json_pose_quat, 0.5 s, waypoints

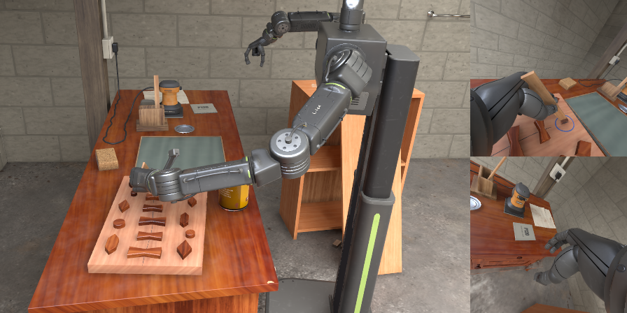R 343 -469 230, 0 0 -100, 90 -44 0, 50, tips 13 8 105, 20 70 105, 6 71 106, -9 34 55, -18 33 50. L 592 336 109, 0 -89 -46, -100 1 -2, 0, tips 13 -30 104, 20 -41 105, 5 -44 105, -9 -36 47, -18 -35 43. Base. Camera 282 1426 720, 6 -90 -44, -100 -9 4
{"right": {"position": [0.343, -0.469, 0.230], "rotation": [0.001, 0.847, 0.531, 0.003], "gripper": 0.050, "thumb": [0.013, 0.008, 0.105], "index": [0.020, 0.070, 0.105], "middle": [0.006, 0.071, 0.106], "ring": [-0.009, 0.034, 0.055], "little": [-0.018, 0.033, 0.050]}, "left": {"position": [0.592, 0.336, 0.109], "rotation": [0.362, 0.597, -0.610, 0.374], "gripper": 0.000, "thumb": [0.013, -0.030, 0.104], "index": [0.020, -0.041, 0.105], "middle": [0.005, -0.044, 0.105], "ring": [-0.009, -0.036, 0.047], "little": [-0.018, -0.035, 0.043]}, "base": [0.000, 0.000, 0.000]}

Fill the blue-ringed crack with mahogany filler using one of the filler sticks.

{"right": {"position": [0.344, -0.469, 0.229], "gripper": 0.051, "little": [-0.018, 0.033, 0.049]}, "left": {"position": [0.594, 0.309, 0.107], "rotation": [0.361, 0.598, -0.611, 0.372], "thumb": [0.015, -0.047, 0.097], "index": [0.019, -0.036, 0.103], "middle": [0.005, -0.037, 0.102], "ring": [-0.008, -0.035, 0.048], "little": [-0.018, -0.035, 0.042]}}
